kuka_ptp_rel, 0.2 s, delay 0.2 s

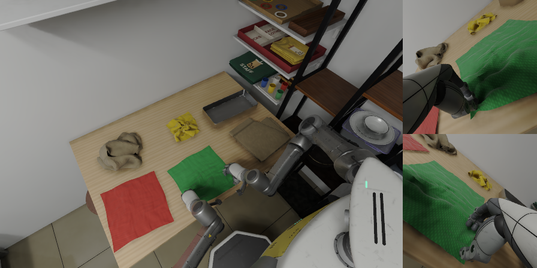R joints 47 44 -105 121 -6 -81 115, 454 -118 26, 6 0 -100, 100 0 6, 46, tips 13 20 134, 25 82 136, 6 82 136, -11 83 131. L joints 15 34 -65 117 -9 -79 75, 464 119 19, 1 0 -100, -100 -1 -1, 0, tips 17 -42 134, 24 -50 134, 9 -55 137, -11 -52 132. Torso joints 840. Base. Camera 194 273 1087, 45 -33 -83, -57 -82 2

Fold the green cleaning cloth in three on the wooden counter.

R: PTP_REL {A1 -0.18, A2 -0.06, A3 -0.03, A4 -0.27, A5 -0.19, A6 0.16, A7 0.04}
R: GRIP(46.4)
